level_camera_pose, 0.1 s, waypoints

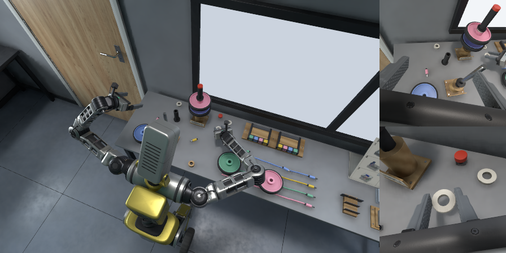R 163 1325 805, -19 61 77, 97 0 25, 39. L -328 965 771, 51 62 60, 76 0 -65, 110. Base. Camera 1386, -2 85 53, 100 2 0
R541831451481561577597500525039 L418741443551562560576500435110 B500500500

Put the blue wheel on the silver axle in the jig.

R539826451481561577597500525029 L413743440551562560576500435098
